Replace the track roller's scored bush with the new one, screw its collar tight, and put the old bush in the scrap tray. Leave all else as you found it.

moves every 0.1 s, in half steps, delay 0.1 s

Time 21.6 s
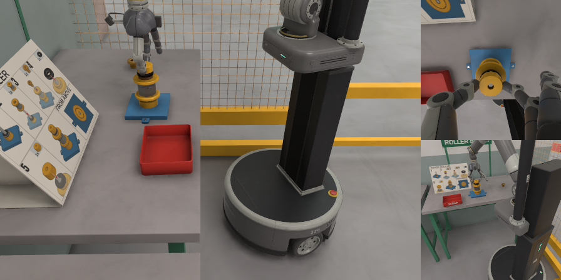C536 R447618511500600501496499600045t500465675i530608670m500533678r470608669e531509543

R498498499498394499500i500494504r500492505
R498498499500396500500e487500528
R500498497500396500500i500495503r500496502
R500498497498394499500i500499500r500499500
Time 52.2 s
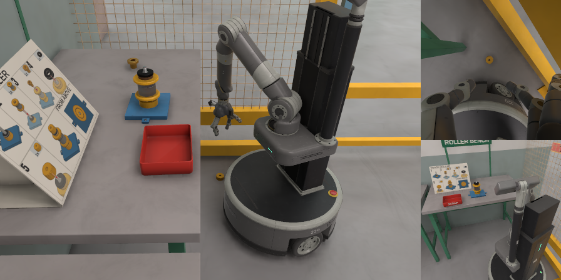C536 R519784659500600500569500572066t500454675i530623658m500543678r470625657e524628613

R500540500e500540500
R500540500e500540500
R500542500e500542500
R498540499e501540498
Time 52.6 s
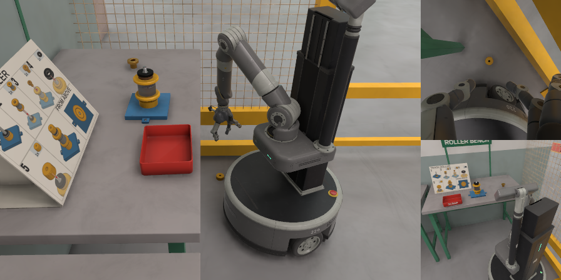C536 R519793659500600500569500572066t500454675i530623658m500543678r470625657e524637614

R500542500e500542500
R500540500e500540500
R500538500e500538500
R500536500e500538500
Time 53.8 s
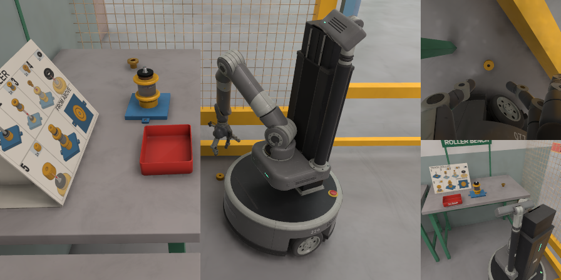C536 R519820659500600500569500572066t500454675i530623658m500543678r470625657e524663613

R500538500e500540500
R500540500e500540500
R500538500e501540498
R500542500e500542500
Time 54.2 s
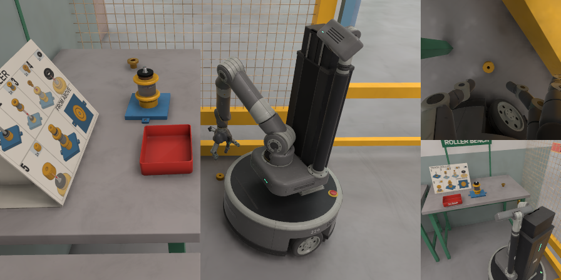C536 R519829659500600500569500572066t500454675i530623658m500543678r470625657e524672613

R500542500e500542500
R500542500e500542500
R500540500e500540500
R500538500e500538500
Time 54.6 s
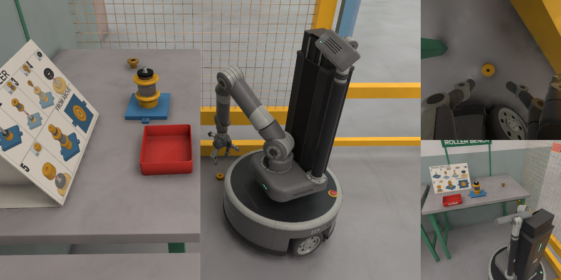C536 R519838659500600500569500572066t500454675i530623658m500543678r470625657e524681613

R500532500e503534497
R500524500e504530493
R500518500e502522494
R500510500e501512498
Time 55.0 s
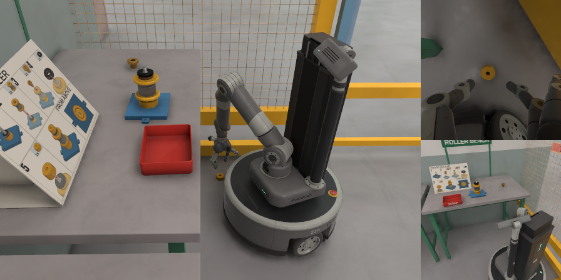C536 R519845659499600500569500572066t500454675i530623658m500543678r470625657e524689612

Re499504502
hold
hold
hold
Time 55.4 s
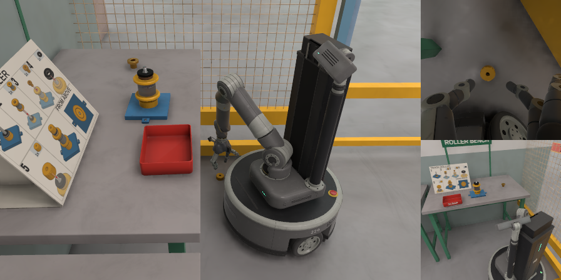C536 R519846659500600500569500572066t500454675i530623658m500543678r470625657e524690612

hold
R500524487t500501500m500498499
R499546479500500497500t500506500i500499500m500491499r500497502
R501558483t500502500i500501499m500496499r500499500
R501562493t500508499i500499501m500489498r500496504
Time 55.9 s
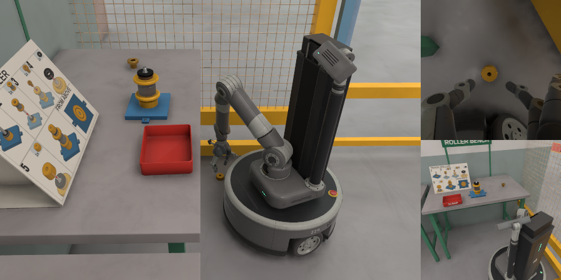C536 R519851657501600500569500572062t500455675i530623659m500541678r470624658e522693614

R500564497t500499500i500505496m500503500r500502498
R498558499
R500544500
R500528500m500503501r500503497
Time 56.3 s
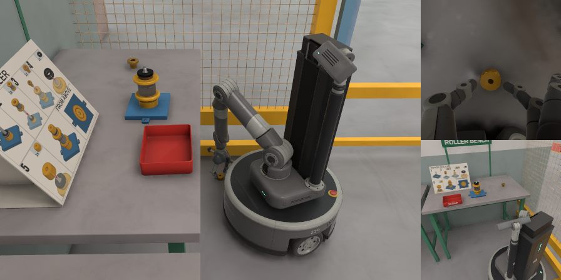C536 R519865656501600499569500572057t500458675i530622659m500538677r470621660e520703623

R499512502r500503497
R502504501r500503497
hold
Rr500503497
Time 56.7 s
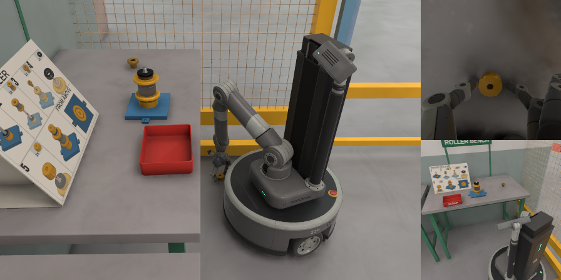C536 R519869656501600500569500572061t500457675i530623659m500541678r470618663e520705626

Rt500504500i500502498m500496500r500507494
Rt500512500m500488500
hold
Rt500502500i500502498m500497500
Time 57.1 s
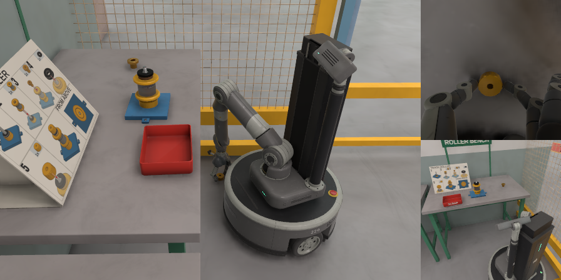C536 R519869656501600500569499572050t500462676i530623659m500535678r470622660e520705626

Rt500507498i500499500m500487496r500499500
Rt500516495i500496503m500474491r500495504
Rt500521494i500493505m500467488r500492506
Rt500521494i500494505m500469489r500493505
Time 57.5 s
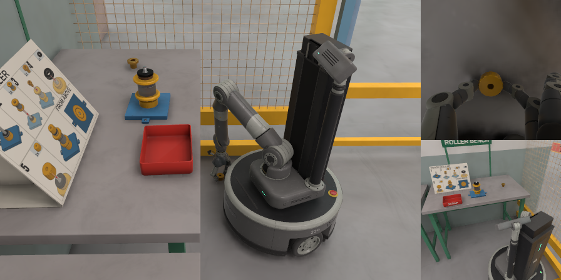C536 R519869656501600500569500572045t500464675i530616664m500532677r470617664e520705626

Rt500524493i500496503m500466488r500495503
Ri500498501r500498501
Ri500498501
Ri500498501r500503498
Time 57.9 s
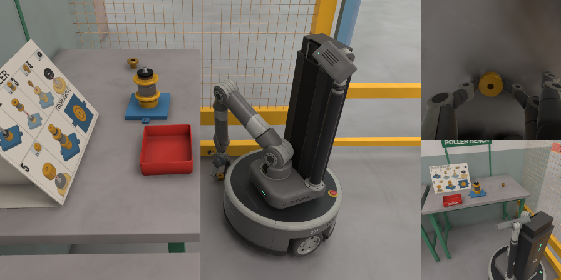C536 R519869656501600500569500572045t500464675i530609669m500532677r470604673e521705627

R500496500i500495503
R500490500e505488504
R500480500i500495503e506480505
R499472502e502472501
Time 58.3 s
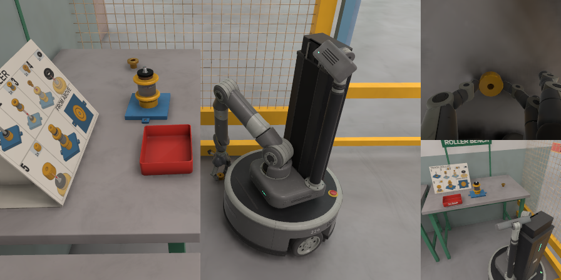C536 R519867656501600500569500572045t500465675i530605672m500532678r470604673e521704627

R500464500i500497502e500466497
R500458500e500460497
R500454500e501456496
R500448500i500500499e500452490
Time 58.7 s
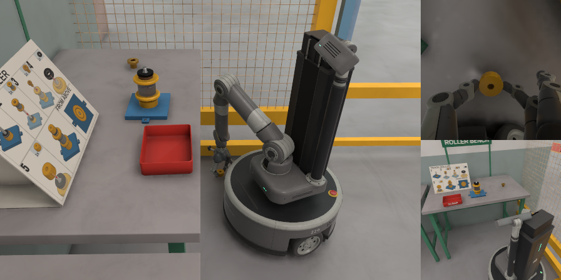C536 R519859656501600500569500572045t500465675i530602674m500532678r470604673e521697627

R500452500e499456492
R499460502i500500499e498460499
R500460500i500496502e498460499
R500460500i500494503e500460500
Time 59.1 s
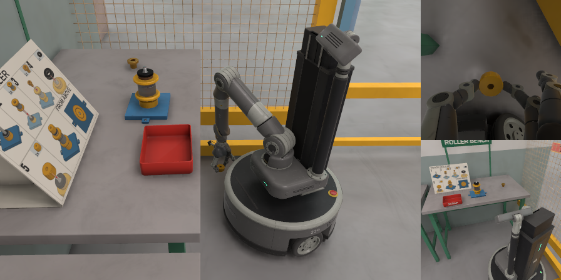C536 R519850656501600500569500572045t500465675i530601673m500532678r470604673e521687626

R500460500e500460500
R500458500e500458500
R500456500e500456497
R500458500e501458498
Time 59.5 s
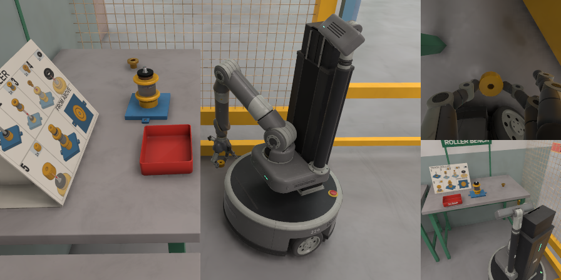C536 R519841656501600500569500572045t500465675i530596676m500532678r470604673e521679626

R500460500e500460500
R500458500e498458499
R498458499e500458500
R500456500e501456498
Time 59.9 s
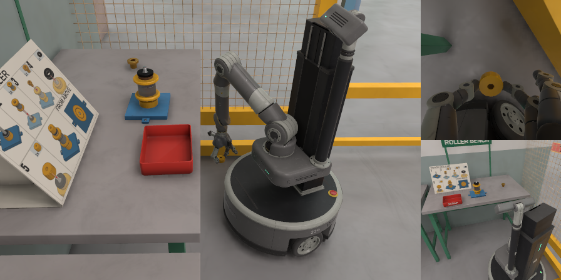C536 R519832656501600500569500572045t500465675i530596676m500532678r470604673e521670626

R500456500e500458497
R500458500e498458499
R500456500e500458500
R500454500e501454498
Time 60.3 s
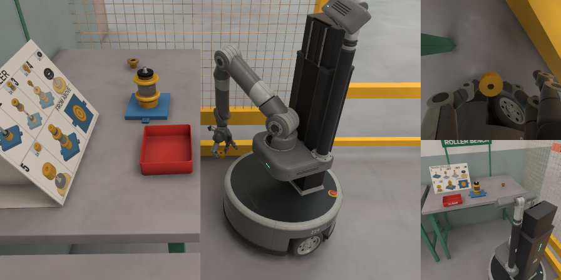C536 R519823656501600500569500572045t500465675i530596676m500532678r470604673e521660626

R500456500e501458498
R500460500e500460500
R500458500e498458499
R500456500e498456499
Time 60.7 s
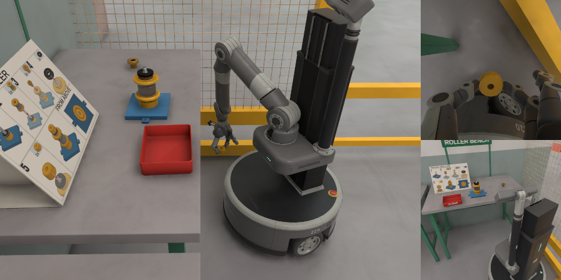C536 R519813656501600500569500572045t500465675i530596676m500532678r470605673e521651626

R500456500e500456500
R500454500e501456498
R500454500e501456498
R500456500e500456497
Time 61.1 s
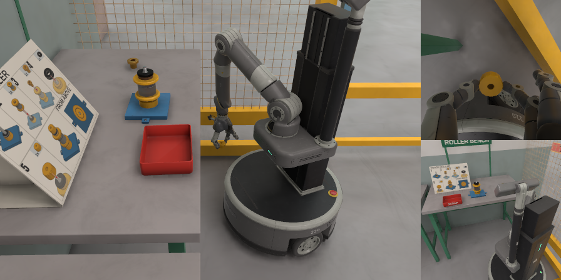C536 R519804656501600500569500572045t500465675i530596676m500532678r470605672e521642626

R500460500e500460500
R500458500e501458498
R500458500e500460497
R500460500e498460499
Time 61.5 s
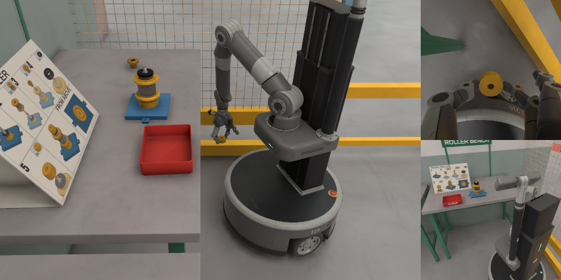C536 R519795656501600500569500572045t500465675i530596676m500532678r470605672e521633626

R500460500e500460500
R500460500e500460500
R500464500e500464503
R500472500e501470508
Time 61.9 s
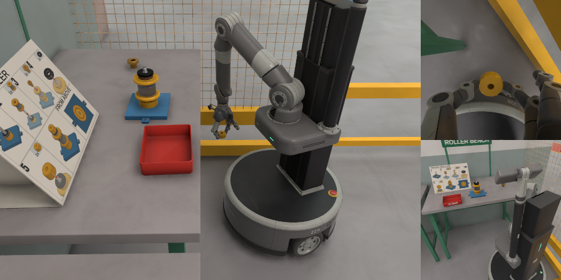C536 R519787656501600500569500572045t500465675i530596676m500532678r470605672e521624626

R500480500e501480506
R500488500e502488501
Re501496498
hold
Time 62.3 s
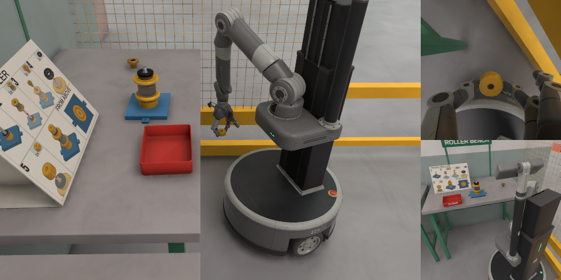C536 R519783656501600500569500572045t500465675i530596676m500532678r470605672e521620627

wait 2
R500494500
R500488500e500488497
R501480498e500480500
R500474500e500474500
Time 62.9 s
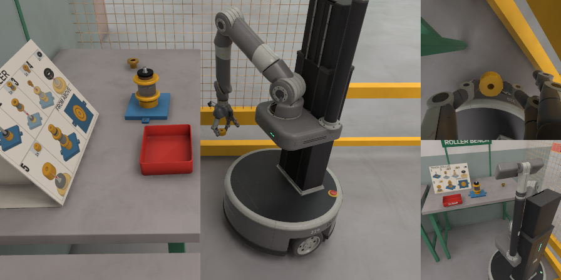C536 R519782656501600500569500572045t500465675i530596676m500532678r470605672e521619627

R500468500e500468500
R500460500e500462500
R500454500e500456497
R500450500e501452493
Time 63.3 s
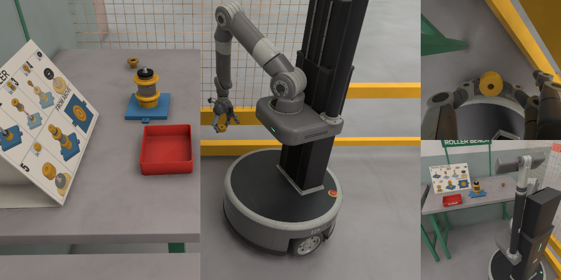C536 R519776656501600500569500572045t500465675i530596676m500532678r470605672e521612627

R500448500e500452490
R500454500e499456494
R500456500e498458496
R500456500e500458497
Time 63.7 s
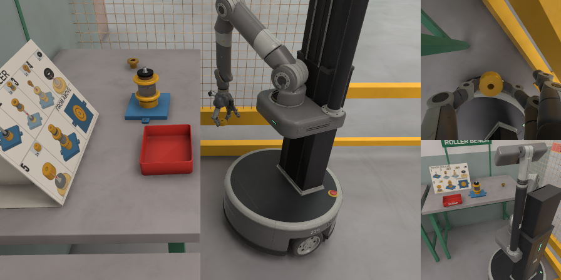C536 R519765656501600500569500572045t500465675i530596676m500532678r470605672e521602626

R498458499e500460500
R500460500e500460500
R500458500e500458497
R500458500e500458497
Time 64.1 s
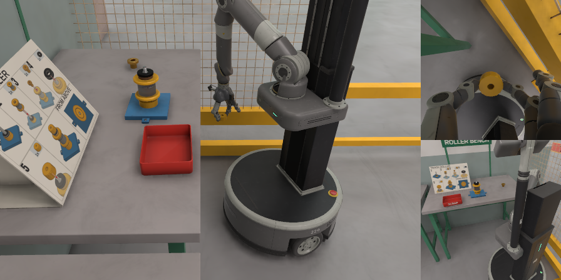C536 R519756656501600500569500572045t500465675i530596676m500532678r470605672e521593626

R500460500e500460500
R500460500e500460500
R500456500e500458497
R500456500e500458497
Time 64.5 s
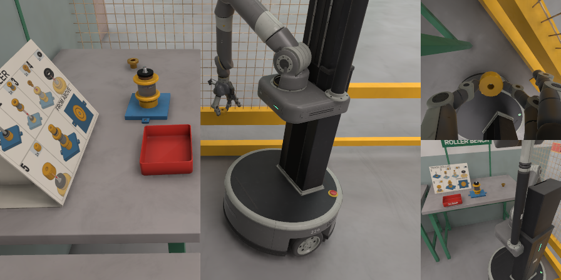C536 R519748656501600500569500572045t500465675i530596676m500532678r470605672e521584626

R500458500e500460500
R500460500e502460501
R500460500e500460500
R500458500e500458497
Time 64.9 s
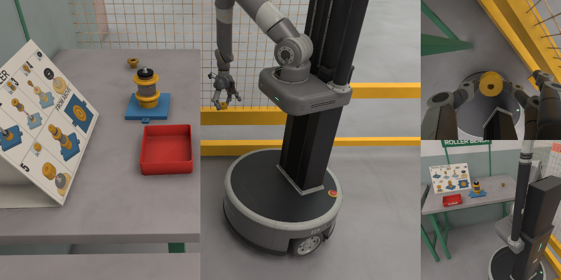C536 R519739656501600500569500572045t500465675i530596676m500532678r470605672e521575626

R500458500e500458497
R500458500e501458498
R501460498e500460500
R500458500e498458499
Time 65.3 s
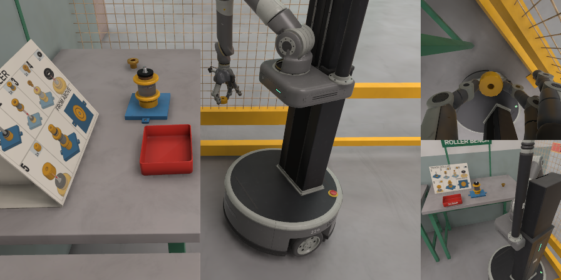C536 R519730656501600500569500572045t500465675i530596676m500532678r470605672e521567626

R500456500e498458499
R500456500e500458500
R501456498e501456498
R500456500e501458498
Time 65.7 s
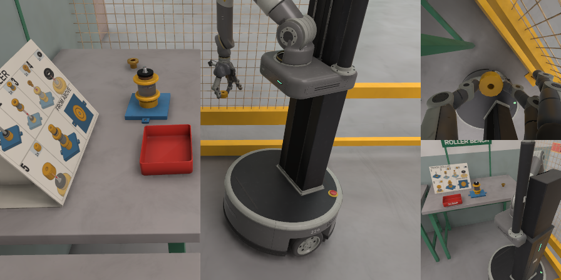C536 R519721656501600500569500572045t500465675i530596676m500532678r470605672e521558626

R500458500e500460500
R500456500e500458497
R500458500e500458497
R498458499e500460497
